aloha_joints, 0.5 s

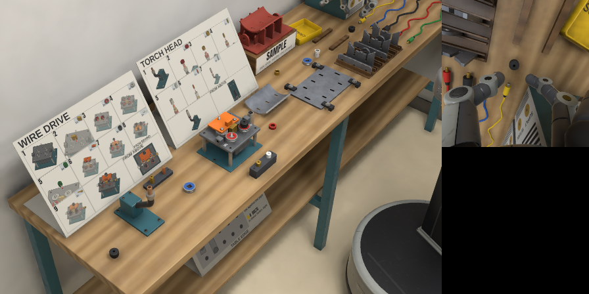R joints 87 59 -23 65 6 70 -77, -42 -701 952, 3 -3 -100, 58 -81 4, 36, tips 0 -31 175, 30 124 157, 0 28 178, -30 125 157. Torso joints 837. Base. Camera 1447 955 2221, -35 -65 -68, -88 48 0
[1.513, 1.029, -0.408, 1.132, 0.107, 1.222, -1.348, 0.23, 0.000, -0.031, 0.175, 0.030, 0.124, 0.157, 0.000, 0.028, 0.178, -0.030, 0.125, 0.157, 0.837, 0.000, 0.000, 0.000]

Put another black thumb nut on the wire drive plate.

[1.521, 1.061, -0.393, 1.137, 0.135, 1.164, -1.345, 0.23, 0.000, -0.030, 0.175, 0.030, 0.124, 0.157, 0.000, 0.028, 0.178, -0.030, 0.124, 0.157, 0.837, 0.000, 0.000, 0.000]
